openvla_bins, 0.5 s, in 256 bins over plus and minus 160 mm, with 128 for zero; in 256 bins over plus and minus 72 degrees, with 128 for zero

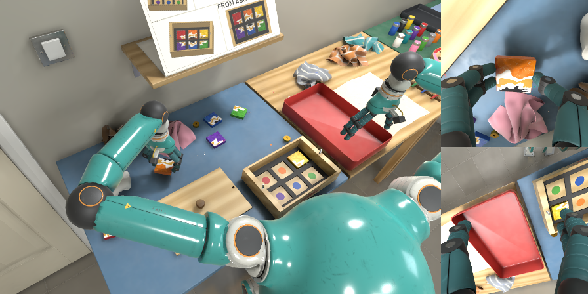R 456 -54 918, -4 62 78, -97 18 -19, 126, tips 0 -75 146, 12 74 147, -12 74 147. L -186 57 978, -3 63 78, -98 -15 8, 51, tips 0 35 145, 12 -34 147, -12 -34 147. Base. Camera 862, 3 -63 -78

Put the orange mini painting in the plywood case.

128 128 128 128 128 128 255 128 128 128 128 128 128 128 128 128 167 115 113 127 150 155 74 128 128 128 128 128 128 128 128 128 128 128 128
